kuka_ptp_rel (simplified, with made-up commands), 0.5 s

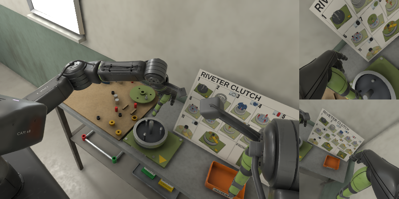R joints 6 125 38 98 -61 88 -152, 358 -339 382, 0 0 -100, 100 0 0, 96, tips 15 -12 123, 21 106 124, 4 106 125, -13 107 122, -28 104 102. L joints 97 10 -75 74 69 -96 60, 552 -5 145, -19 3 -98, -98 1 19, 72, tips 15 12 123, 15 -106 124, 6 -44 74, -10 -40 66, -21 -39 60. Torso joints 321. Base. Camera 79 -305 736, 56 44 -70, 67 -74 7

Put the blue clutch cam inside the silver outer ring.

R: PTP_REL {A1 -0.07, A2 0.23, A3 0.11, A4 -0.33, A5 0.16, A6 0.10, A7 -0.13}
L: PTP_REL {A1 -2.24, A2 11.93, A3 -0.02, A4 8.37, A5 1.49, A6 5.23, A7 -5.57}
L: GRIP(41.7)
L: SET_thumb({thumb_x 0.4, thumb_y -20.9, thumb_z -4.9})
L: SET_index({index_x 0.5, index_y 24.7, index_z -11.3})
SET_torso({t1 -1.6})
